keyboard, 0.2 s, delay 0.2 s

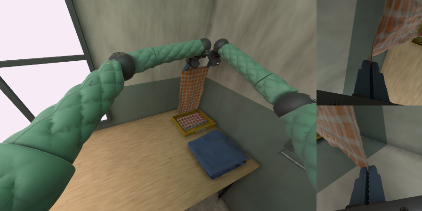R 411 281 945, 4 78 63, -30 -59 75, 2. L 205 279 862, -30 80 51, 30 59 -75, 2. Base. Head 8 35. Camera 821, 0 58 81, 100 0 0

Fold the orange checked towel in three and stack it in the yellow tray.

R> z3 L> x2
